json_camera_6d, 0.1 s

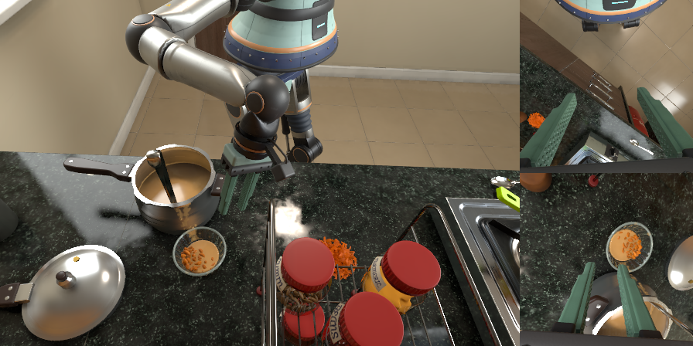R -51 63 590, -27 76 59, -83 13 -54, 29. L 252 -444 682, -4 65 76, 72 -51 47, 80. Camera 1480, 4 -65 -76
{"right": {"position": [-0.051, 0.063, 0.590], "rotation": [0.491, 0.638, -0.593, -0.828, 0.130, -0.545], "gripper": 0.029}, "left": {"position": [0.252, -0.444, 0.682], "rotation": [-0.696, -0.563, 0.446, 0.717, -0.512, 0.473], "gripper": 0.080}}

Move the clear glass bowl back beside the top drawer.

{"right": {"position": [-0.052, 0.079, 0.596], "rotation": [0.497, 0.669, -0.552, -0.811, 0.133, -0.569], "gripper": 0.029}, "left": {"position": [0.252, -0.445, 0.682], "rotation": [-0.696, -0.563, 0.445, 0.717, -0.512, 0.473], "gripper": 0.080}}
